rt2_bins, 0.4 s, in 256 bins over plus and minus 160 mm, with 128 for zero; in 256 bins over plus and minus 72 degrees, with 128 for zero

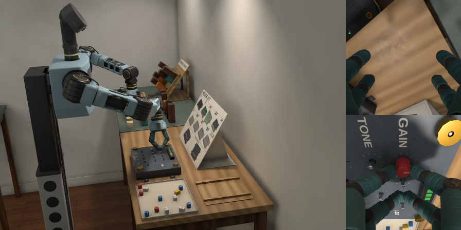R 423 8 69, 2 -31 -95, 100 2 2, 12, tips 18 -14 131, 19 14 131, -19 6 128, -19 -6 128. L 329 333 156, 0 0 -100, 60 80 0, 80, tips 19 48 131, 19 -48 131, -19 -47 131, -19 47 131. Base. Camera 181 -1826 902, 16 93 -34, 98 -18 -4

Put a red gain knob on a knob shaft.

0 128 128 127 128 128 128 206 128 122 129 128 137 130 128 135 129 128 122 129 128 128 128 128 128 128 72 128 128 128 128 128 128 128 128 128 128 128 128 128 128 128
